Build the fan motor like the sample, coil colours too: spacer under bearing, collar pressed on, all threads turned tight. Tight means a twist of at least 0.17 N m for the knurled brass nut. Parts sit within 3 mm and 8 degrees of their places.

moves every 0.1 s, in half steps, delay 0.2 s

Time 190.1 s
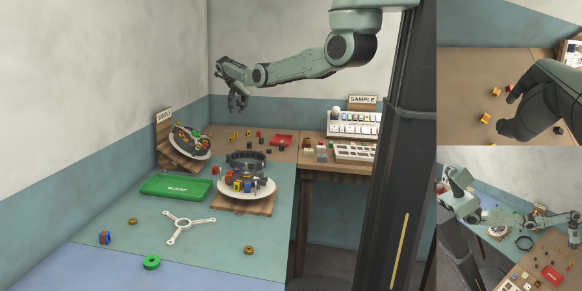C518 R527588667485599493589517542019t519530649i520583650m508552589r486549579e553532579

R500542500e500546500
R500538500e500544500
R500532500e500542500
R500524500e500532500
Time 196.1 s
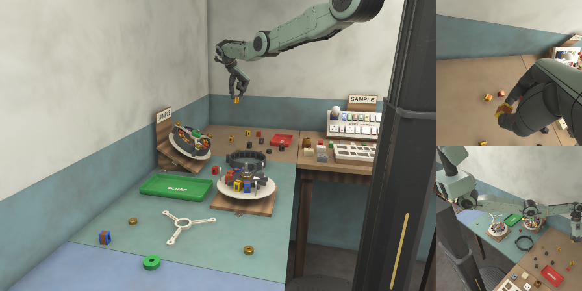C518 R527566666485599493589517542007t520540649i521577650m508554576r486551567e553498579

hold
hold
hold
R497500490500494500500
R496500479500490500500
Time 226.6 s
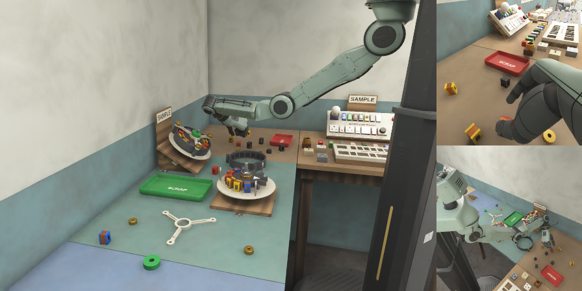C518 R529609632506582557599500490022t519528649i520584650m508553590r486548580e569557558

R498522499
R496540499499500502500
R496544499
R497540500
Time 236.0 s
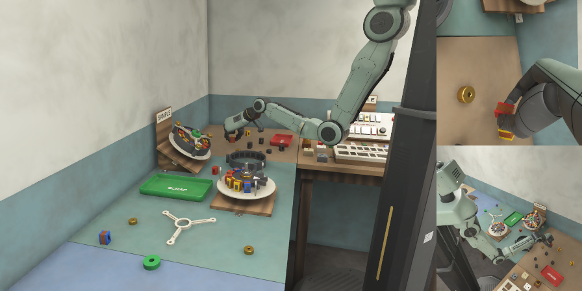C518 R521614627492578562401500487005t521538648i521571650m508554576r486552567e617581541

R503502500512464504500
R503502500512466504500
R501504498512466504500
R503504500511466506500
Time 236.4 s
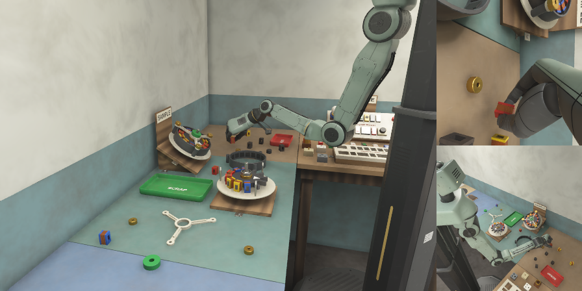C518 R520614626472571565408500461005t521538648i521571650m508554576r486552567e620581541

R502502501511466509500
R502504501510466507500
R502504501508472506500t501511497i502489497
R502502501505482504500t500509497i501491497
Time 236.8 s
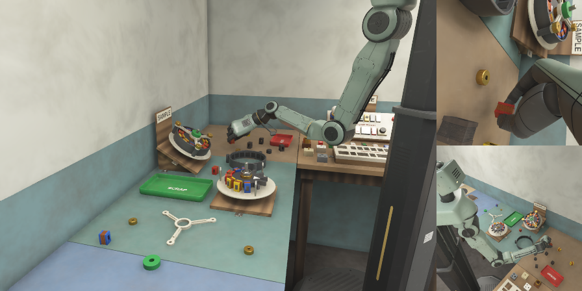C518 R520615626452563561421500439005t521538648i521571650m508554576r486552567e621581545

R500500500503490502500t500505499i500495499m500500499
Rt500504499m500501500r500500501
Rm500500501
R500500500r500499502
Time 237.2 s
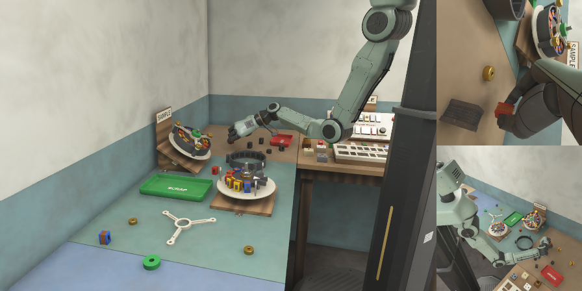C518 R519615626443560557429500429006t521537648i521571650m508554576r486552567e621580547

R500502500
R500510500499500502500
R503518500499500504500
R503518500499500504500
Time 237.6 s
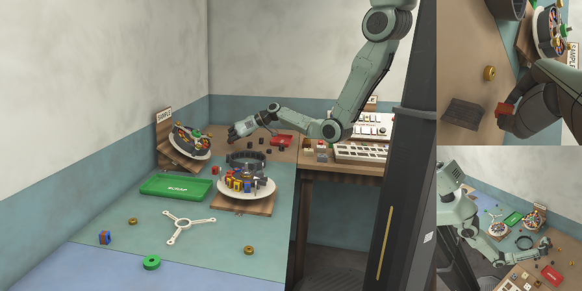C518 R519616626443560556429499429006t521537649i521571650m508554577r486551569e621580547

R501514498
R500510500
R500510500
R500506500
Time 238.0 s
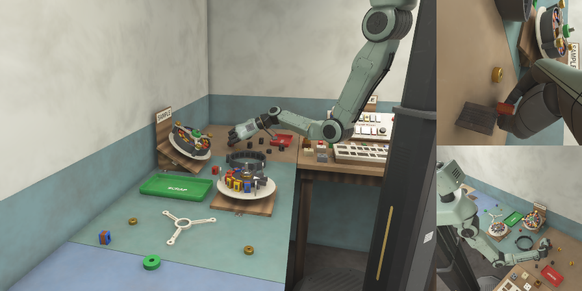C518 R520619626442559556429498429006t521537649i521571650m508554577r486551569e621580547

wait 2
Rt500502499i500497499
Rt500501500i500499500
Rt500499500i500501500
Ri500501500
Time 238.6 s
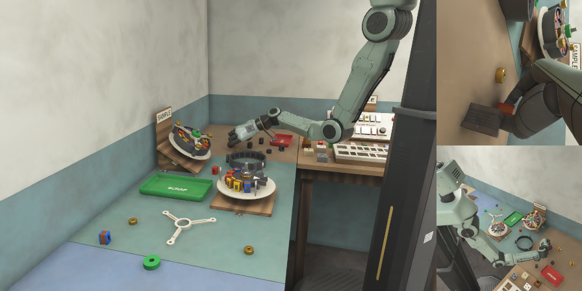C518 R520620626442559556429498429007t521536648i521571650m508554577r486551569e621580547

Rt500499500i500501500
Rt500499500i500502500
Rt500495500i499505500
Rt500492500i499510500m500498504r500498505
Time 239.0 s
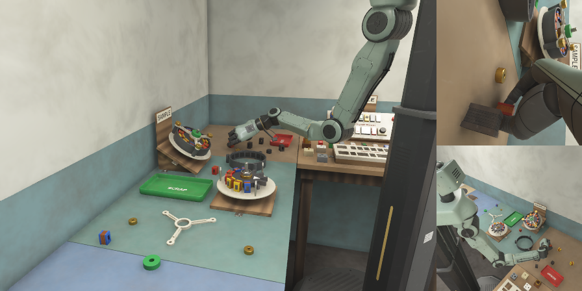C518 R520620626442559556429498429009t520535649i521573651m508554577r486551569e621580547

Rt500494500m500499504r500499506
Rt499498500m500499509r500499507
Rt499501500r500499506
Rm500500506
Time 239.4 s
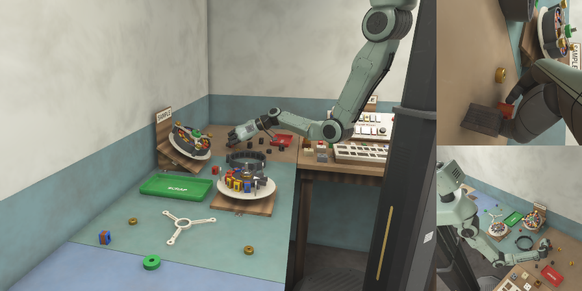C518 R520620626442559556429498429020t520528649i520583651m508552582r486549575e621580547

R504492495
R511480489m500501503r500500501
R517474485
R517474485
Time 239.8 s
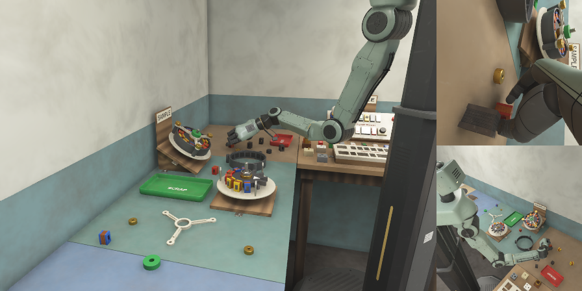C518 R521618624442559556429498429019t519529649i520583651m508552588r487548579e622581545

R512466491500502500500
R506450499500504500500
R503448510494510498500
R506458522489522494500
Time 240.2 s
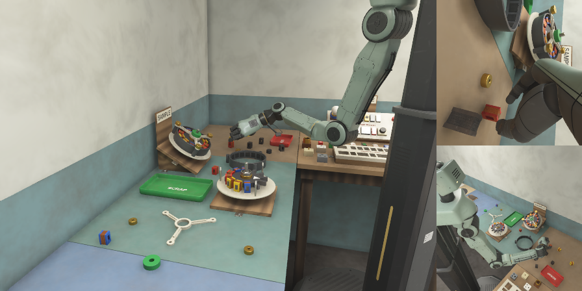C518 R524610622443559557428498431020t519529649i520583651m508553590r487548580e624582543

R508474532485530493500
R507486533485532493500
R509492534485532493500
R510496533484532495500
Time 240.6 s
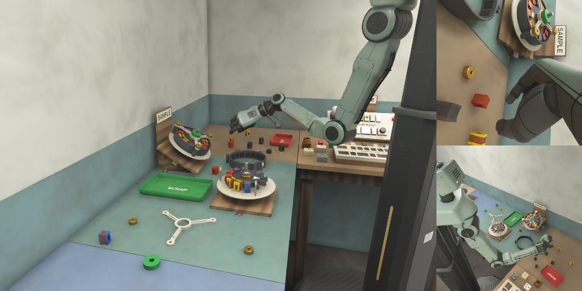C518 R526604629458567561416495447020t519529649i520583651m508553590r487548580e622581545

R510496533484532498500
R510496533484532498500
R512496534484532498500
R510496536484532498500
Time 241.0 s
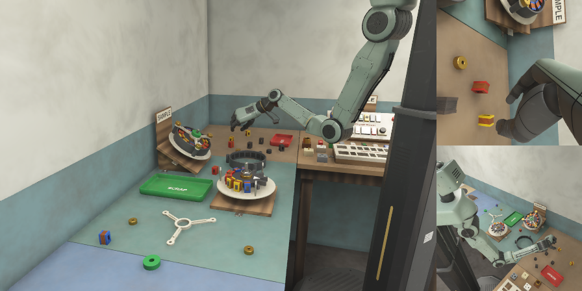C518 R529603636474576560405492470020t519529649i520583651m508553590r487548580e620580547

R509496534484530501500
R509496534483530502500
R512498534483532502500
R513496535485532503500
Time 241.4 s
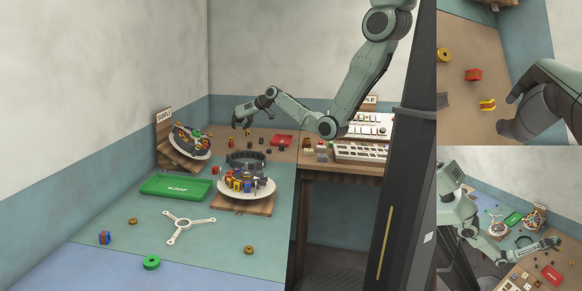C518 R532603644488584553401489494020t519529649i520583651m508553590r487548580e617578552

R513496535486530505500
R513496535485530506500
R513496535485530506500
R513496535487530507500
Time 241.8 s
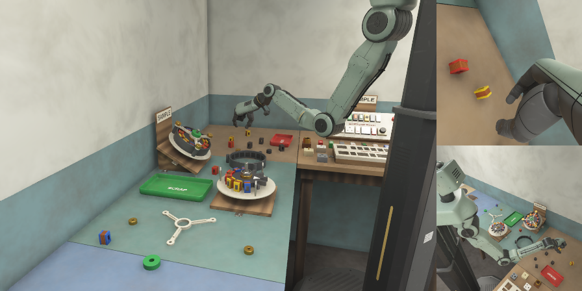C518 R535602651496590544403486520020t519529649i520583651m508553590r487548580e615576556

R510496536487530507500
R513498535486530509500
R513498535487530510500
R514498534489528511500
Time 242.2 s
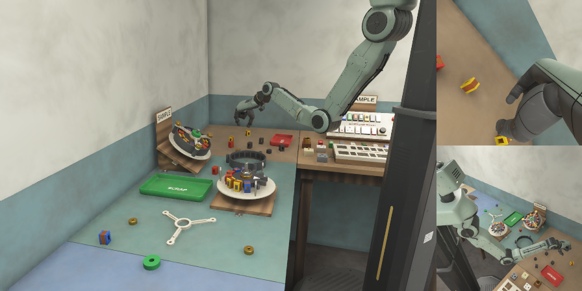C518 R538602659500594534411484543020t519529649i520583651m508553590r487548580e613573561

R514496534490528513500
R515496537490530513500
R515498537490530513500
R516498535493530512500
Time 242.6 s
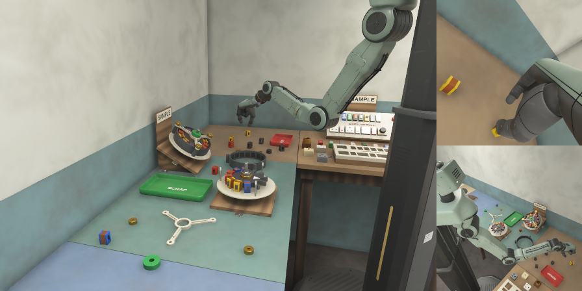C518 R541602666498597526425481563020t519529649i520583651m508553590r487548580e612571565

R514498534495528514500
R516498532493528515500
R514498528495526514500
R510498523497520510500
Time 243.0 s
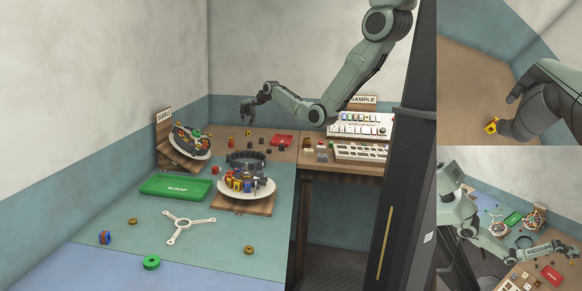C518 R544601674492597521443478580020t519529649i520583651m508553590r487548580e612569568

R506500515499512504500
hold
R500498500500500500500
hold
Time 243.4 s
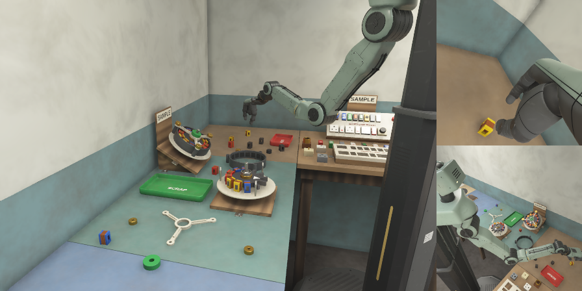C518 R546601677490597520453477585020t519529649i520583651m508553590r487548580e612569569

hold
R500526500502500501500
R500550500
R500558500
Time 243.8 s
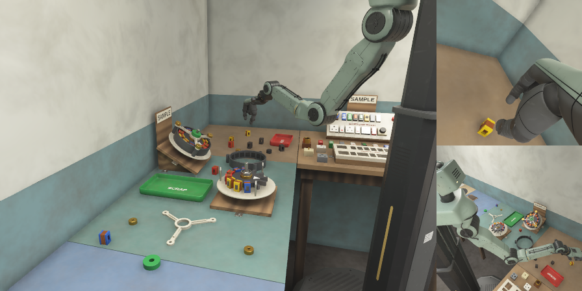C518 R546603677489597520453477585020t519529649i520583651m508553590r487548580e612569568

R500550500
R500542500
R500530500
R500516500
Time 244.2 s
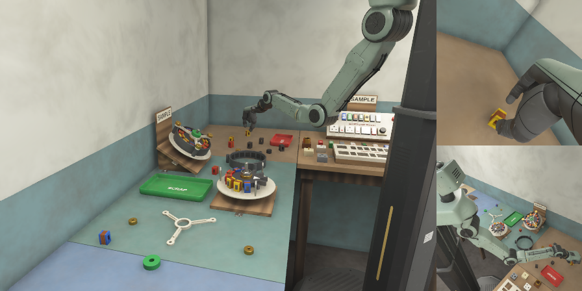C518 R546614677489597520453477585020t519529649i520583651m508553590r487548580e613570567

R501506498
hold
hold
R500498500t500504500i500494500
Rt500505500i500493500
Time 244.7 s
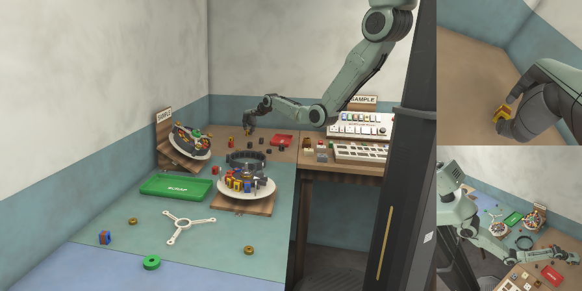C518 R546616677489597521453477585020t519529649i520583651m508553590r487548580e613570567

Rt500505500i501493500
Rt500504500i501493500
Rt500504500i501493500
Rt500504500
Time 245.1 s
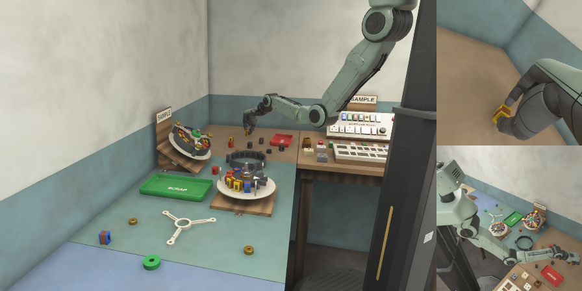C518 R546616677489597521453477585010t520535649i521575651m508553590r487548580e613570567

Rt500503499i500495498m500500499
Rt500507498i501492497m500500496r500500497
Ri501492497r500500496
Rt501509498i502491498m500500496
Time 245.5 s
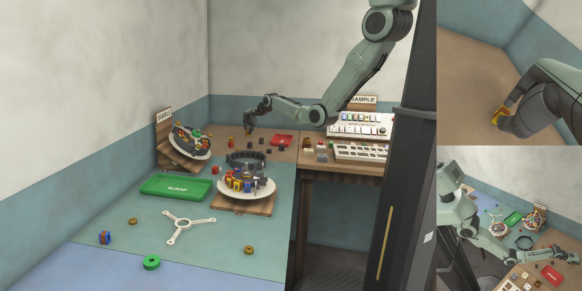C518 R546616677489597521453477585009t519535649i521572650m508553588r487548579e613570567

R500496500m500500496r500500497
R501488498i501491498m500500496r500500497
R500468493500498500500
R499452482500494500500m500500496r500501497
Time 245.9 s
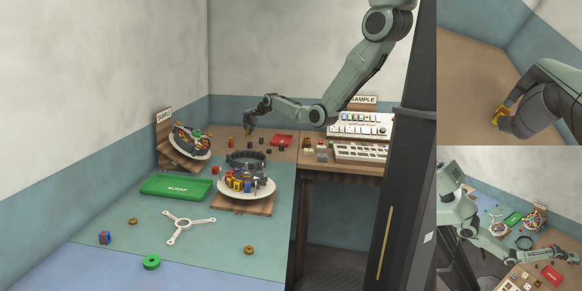C518 R546615677489597521453477585008t519535649i522572651m508553583r487549574e613570567

R498450453500482500500
R498460420500472500500m500500496r500501497
R499474406500466500500
R499482403497464500500m500501497r500501497
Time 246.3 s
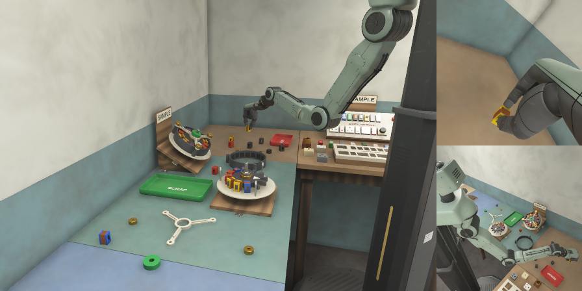C518 R545605667487597520443476578008t519535649i521572651m508553579r487550571e616574561

R497488405497464500500
R496490404497464500500
R497490402497464500500r500501499
R497488402498464499500
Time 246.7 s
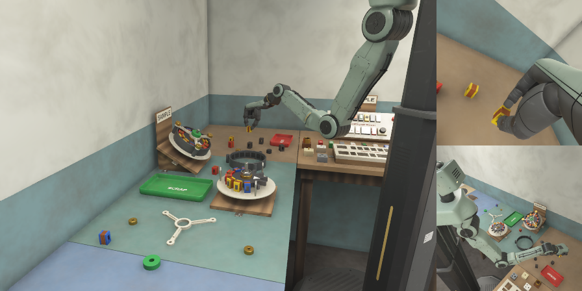C518 R544602645482597515424476560009t519535649i521572651m508554576r486551568e622579551

R497490402497464500500
R496490404497462500500
R497490405497462500500
R496488404497464500500
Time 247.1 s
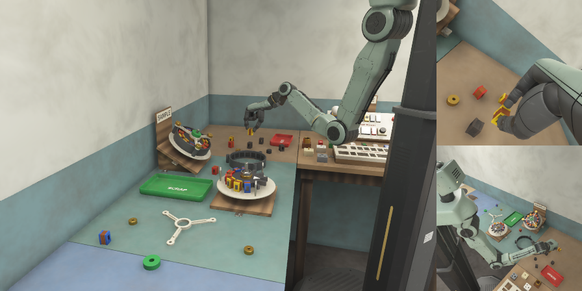C518 R544599624479597510410476538009t519535649i521572651m508554576r486551567e626582542

R497490402497464500500
R496488404498464499500
R496488404498464499500
R496490404497464500500
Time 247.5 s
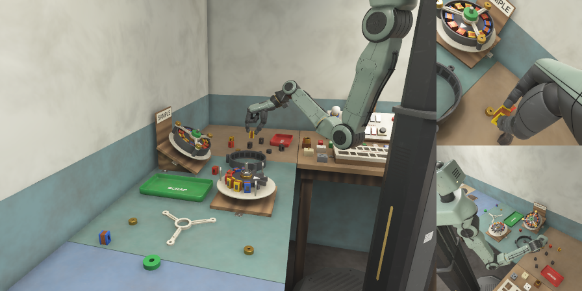C518 R543597602477597504404477512009t519535649i521572651m508554576r486551567e629584536

R496490404497464500500
R496488404497464500500
R497490402497462500500
R496490404498462499500
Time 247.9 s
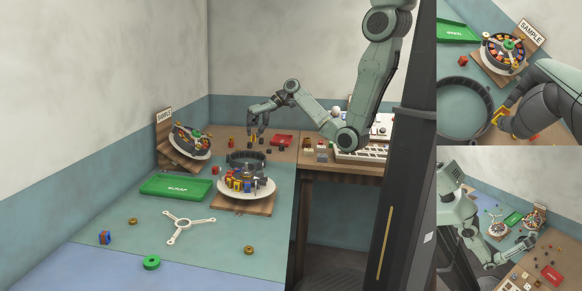C518 R542594580477597498404477486009t519535649i521572651m508554576r486551567e631585531

R496488404498464499500
R494488402497464500500
R495490401497464500500
R496490404498464499500
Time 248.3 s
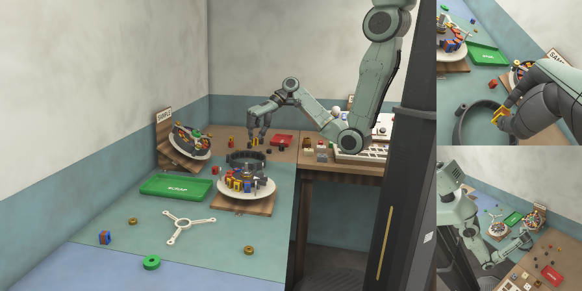C518 R541591559478597492411477460009t519535649i521572651m508554576r486551567e632585528

R494488402498464499500
R494488402497464500500
R494488402496464499500
R494488402496464499500
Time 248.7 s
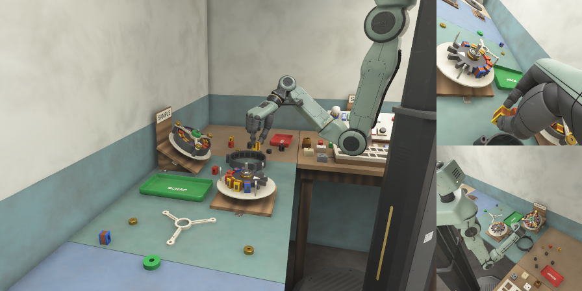C518 R541589537482597487425478438009t519535649i521572651m508554576r486551567e631585526

R495488405497464500500
R495488408497466500500
R494490425498472499500
R495494448498480499500
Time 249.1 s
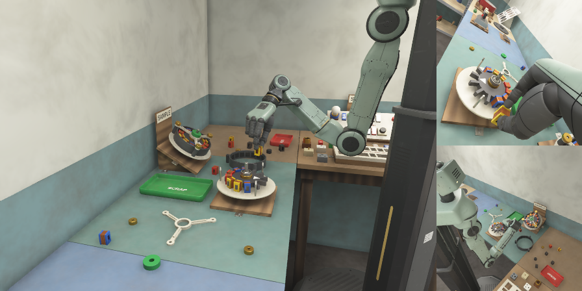C518 R540586516486597482444477420009t519535649i521572651m508554576r486551567e626585525

R498498473497490500500
R499498492
hold
hold
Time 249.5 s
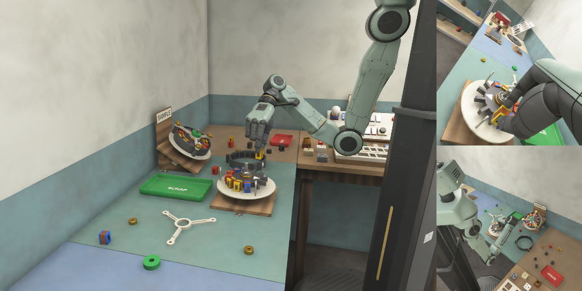C518 R539586509488597480451477416009t519535649i521572651m508554576r486551567e624584525

R495518504
R491536506500502500500
R492542504
R497540500
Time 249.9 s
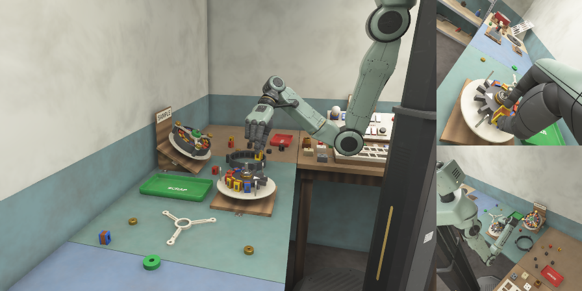C518 R538590509488597480451477416009t519535649i521572651m508554576r486551567e625585525

R500536500
R500534500
R500532500
R500528500
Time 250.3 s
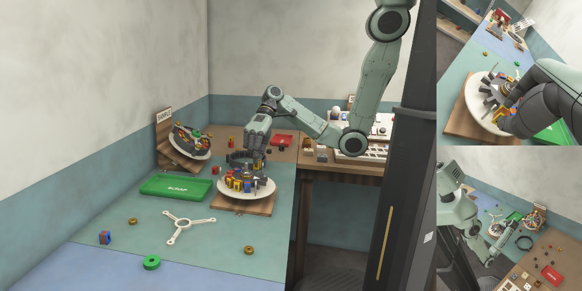C518 R538598509488597480451477416009t519535649i521572651m508554576r486551567e629585523

R500516500
hold
hold
R498500499500502500500
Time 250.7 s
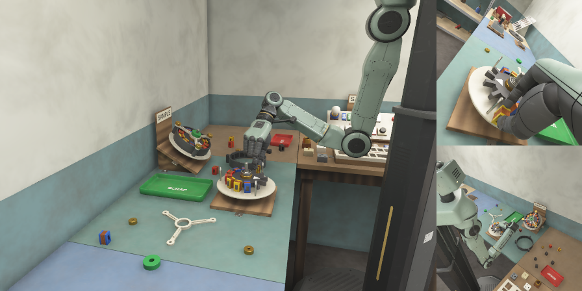C518 R538602509488597480451477416009t519535649i521572651m508554576r486551567e630585523

R496502495501506498500
R496502492501506498500
R496502495
R495502494500502500500
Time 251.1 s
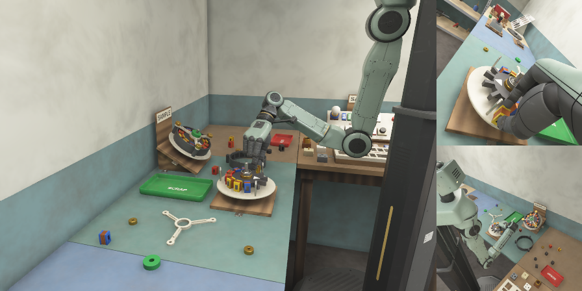C518 R537602509488597481448477418009t519535649i521571651m508554576r486551567e631585522

R494502491t502509498i501493498
R496502489
R494502488
R493502490
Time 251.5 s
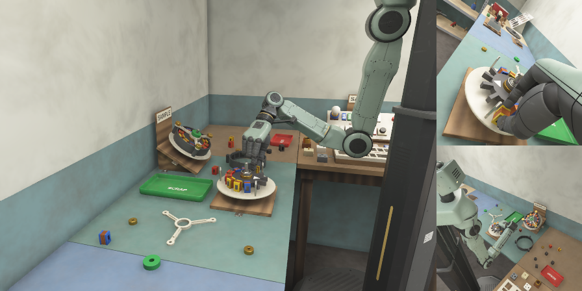C518 R536602507488597481447477418009t520535649i521572651m508554576r486551567e631585522

R494502491
R494502491
R493502490
R493502490
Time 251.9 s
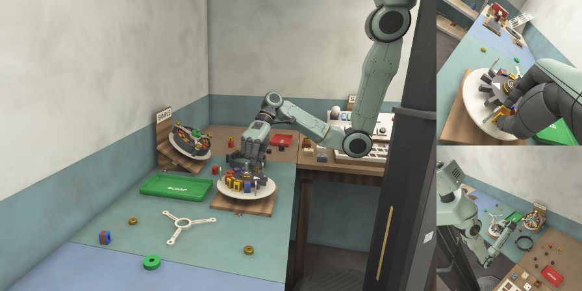C518 R535602505488597481447477418009t520535649i521571651m508554576r486551567e630585522

R494502491
R494502491504500498500
R494500491506500495500
R494500491506500495500
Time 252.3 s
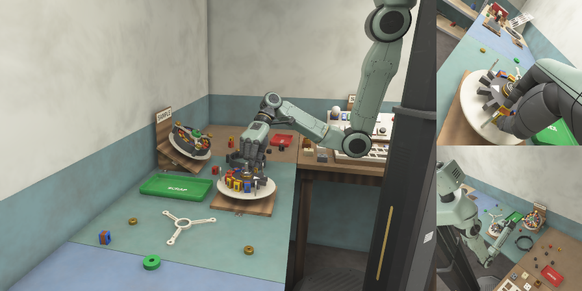C518 R534602503488598482447478418009t520535649i521571651m508554576r486551567e629585522

R496500495505500496500
R498502496
hold
hold
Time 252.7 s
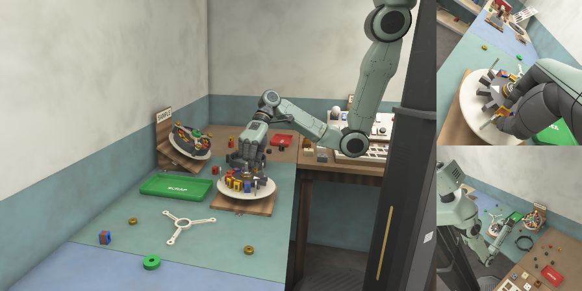C518 R533601502491599486447483417010t520534649i521570650m508554576r486551567e627585522

R500500500
hold
hold
hold
R500500500
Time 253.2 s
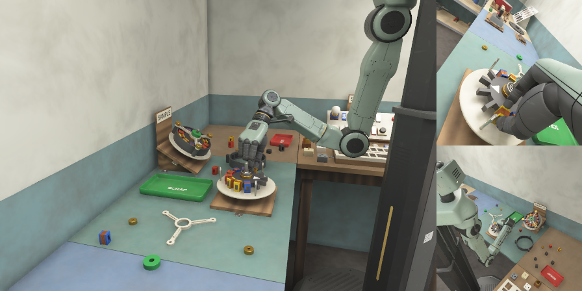C518 R533601503491599485447483417009t520534649i521571650m508554576r486551567e627585522

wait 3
Rt501507499i501496499
R500502497t500502500i500499500
R498502496t500499500i500501500
hold
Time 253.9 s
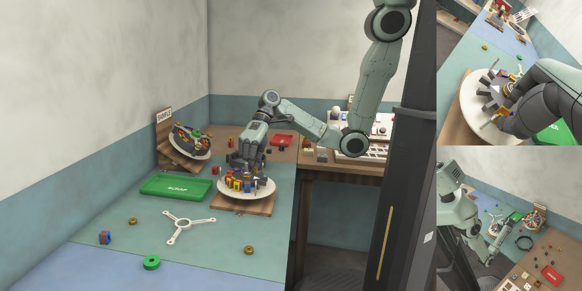C518 R533601502491599485447483417010t520533649i521571651m508554576r486551567e627585522

Rt501500500i500501500
Rt501500500i500502500
Rt500497500i499504500
Rt500494499i499509499m500500502r500499504
